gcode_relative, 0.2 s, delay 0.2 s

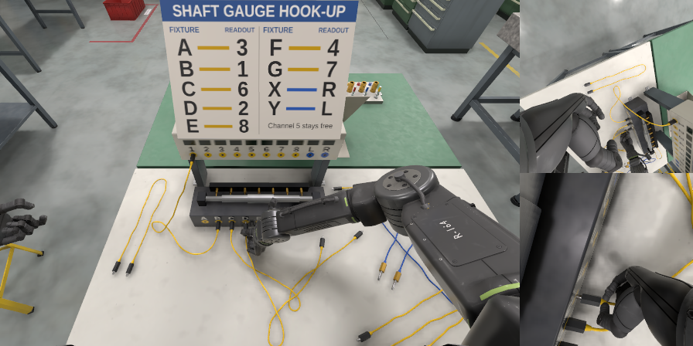R 429 49 31, 34 78 -53, -22 -48 -85, 0, tips 13 30 91, 17 44 92, 6 38 52, -9 36 47, -18 35 43. L 363 442 313, 36 -92 -16, -1 -17 98, 23, tips 13 -15 90, 14 -64 91, 5 -36 63, -8 -34 56, -18 -33 50. Base. Head 0 53. Camera 128 3 752, 61 0 -80, 0 -100 0

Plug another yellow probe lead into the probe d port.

T1 M100 (thumb) 0.5 3.0 -1.4
T1 M100 (index) 0.7 -2.9 -1.4
T2 G91 G1 X0.0 Y0.0 Z0.0 A0.0 B0.0 C0.0 S23.1
